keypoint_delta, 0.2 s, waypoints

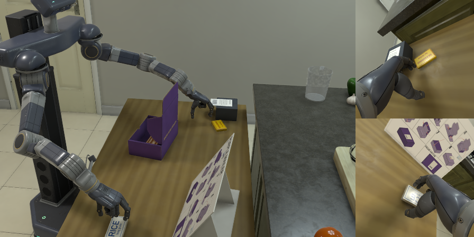R -225 962 998, 1 100 0, 99 -1 -15, 74, tips 15 2 124, 24 91 125, 7 91 126, -10 40 66, -22 39 59. L 121 955 1693, 1 100 -4, -97 0 -24, 76, tips 15 -1 125, 24 -92 125, 6 -92 126, -10 -41 66, -21 -39 59. Base. Camera 1008, 0 50 87, 100 0 0

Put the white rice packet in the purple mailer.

R500501499495500501504500500t500500500i500500500r500501500l500500500 L496500514496501499505501501t500500500i500500500m500500500r500501500l500500499 B509489500
